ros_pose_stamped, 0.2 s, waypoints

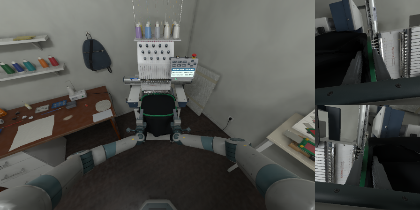R 785 -148 181, 100 1 0, 0 1 -100, 22. L 784 134 181, 100 1 0, 0 -1 100, 25. Base. Head 0 43. Camera 141 0 868, 73 0 -69, 0 -100 0
right_pose: {position: {x: 0.7854, y: -0.1478, z: 0.1809}, orientation: {x: -0.499, y: 0.499, z: -0.498, w: 0.504}}
right_gripper: {position: 0.0221}
left_pose: {position: {x: 0.7842, y: 0.1342, z: 0.1806}, orientation: {x: 0.497, y: 0.501, z: 0.505, w: 0.496}}
left_gripper: {position: 0.0252}
base: {forward: 0.0000, left: 0.0000, turn_left: 0.000}
head: {pan: -0.001, tilt: 0.750}

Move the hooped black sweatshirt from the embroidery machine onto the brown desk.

right_pose: {position: {x: 0.7775, y: -0.1470, z: 0.1824}, orientation: {x: -0.497, y: 0.495, z: -0.501, w: 0.506}}
right_gripper: {position: 0.0002}
left_pose: {position: {x: 0.7764, y: 0.1341, z: 0.1831}, orientation: {x: 0.493, y: 0.498, z: 0.509, w: 0.501}}
left_gripper: {position: 0.0000}
base: {forward: -0.0001, left: 0.0000, turn_left: 0.000}
